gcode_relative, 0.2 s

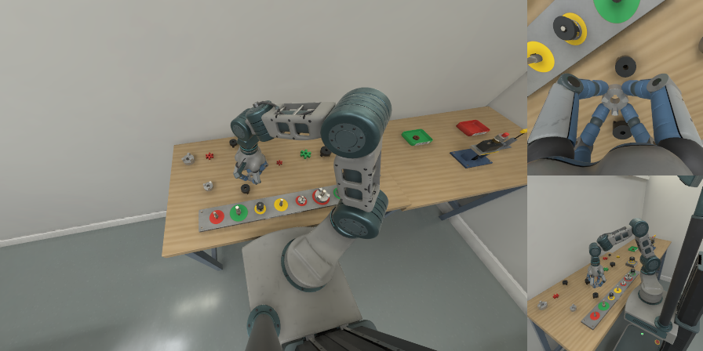R 414 109 88, 1 0 -100, 98 21 1, 34, tips 0 -27 156, 27 0 156, 0 26 156, -26 0 157. Base. Head -12 56. Camera 9 148 686, 55 -12 -83, -21 -98 0

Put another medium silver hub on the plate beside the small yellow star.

G91 G1 X-39.1 Y-31.5 Z0.3 A0.4 B-0.1 C10.5 S19.2
